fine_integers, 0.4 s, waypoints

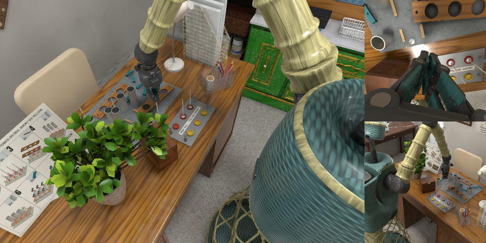R 654 -274 197, 0 0 -100, -64 -77 0, 2. Base. Camera 296 335 942, 21 -56 -80, -95 -32 -3
65387,-27444,19671,-29531,10593,6,190,0,0,0

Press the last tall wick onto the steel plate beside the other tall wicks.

58800,-27550,18371,-31105,4365,53,0,-2,2,-4
